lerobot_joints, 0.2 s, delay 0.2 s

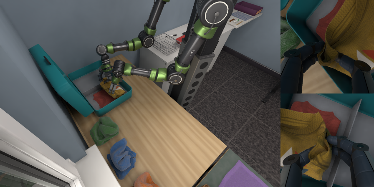R joints -4 11 81 39 -100 40, 567 -92 129, 38 23 -89, 73 -67 14, 0, tips 0 -10 141, 12 7 143, -12 8 144. L joints -25 5 91 21 -82 82, 522 21 129, 41 17 -90, -38 -86 -34, 2, tips 0 8 140, 12 -12 145, -12 -11 145. Torso joints 762. Base. Camera 566 734 942, -22 -60 -77, -95 31 3
{"right_j1.pos": -3.8, "right_j2.pos": 11.0, "right_j3.pos": 81.4, "right_j4.pos": 38.9, "right_j5.pos": -99.6, "right_j6.pos": 39.7, "right_grip.pos": 0, "right_thumb_x.pos": 0.0, "right_thumb_y.pos": -9.5, "right_thumb_z.pos": 140.9, "right_index_x.pos": 11.5, "right_index_y.pos": 7.1, "right_index_z.pos": 143.1, "right_middle_x.pos": -11.5, "right_middle_y.pos": 7.9, "right_middle_z.pos": 143.9, "left_j1.pos": -25.1, "left_j2.pos": 5.1, "left_j3.pos": 91.2, "left_j4.pos": 20.9, "left_j5.pos": -81.9, "left_j6.pos": 82.1, "left_grip.pos": 2, "left_thumb_x.pos": 0.0, "left_thumb_y.pos": 7.5, "left_thumb_z.pos": 140.4, "left_index_x.pos": 11.5, "left_index_y.pos": -12.0, "left_index_z.pos": 145.2, "left_middle_x.pos": -11.5, "left_middle_y.pos": -11.4, "left_middle_z.pos": 145.1, "t1.pos": 762.1, "forward.pos": 0.0, "left.pos": 0.0, "turn_left.pos": 0.0}

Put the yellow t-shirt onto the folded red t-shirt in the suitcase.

{"right_j1.pos": -4.3, "right_j2.pos": 15.5, "right_j3.pos": 71.8, "right_j4.pos": 39.0, "right_j5.pos": -97.2, "right_j6.pos": 38.1, "right_grip.pos": 0, "right_thumb_x.pos": 0.0, "right_thumb_y.pos": 12.2, "right_thumb_z.pos": 127.9, "right_index_x.pos": 11.5, "right_index_y.pos": -9.4, "right_index_z.pos": 134.6, "right_middle_x.pos": -11.5, "right_middle_y.pos": -10.4, "right_middle_z.pos": 134.7, "left_j1.pos": -23.4, "left_j2.pos": 9.3, "left_j3.pos": 83.0, "left_j4.pos": 21.4, "left_j5.pos": -81.8, "left_j6.pos": 80.7, "left_grip.pos": 0, "left_thumb_x.pos": 0.0, "left_thumb_y.pos": -13.9, "left_thumb_z.pos": 127.9, "left_index_x.pos": 11.5, "left_index_y.pos": 9.6, "left_index_z.pos": 134.4, "left_middle_x.pos": -11.5, "left_middle_y.pos": 9.8, "left_middle_z.pos": 134.5, "t1.pos": 762.1, "forward.pos": 0.0, "left.pos": 0.0, "turn_left.pos": 0.0}
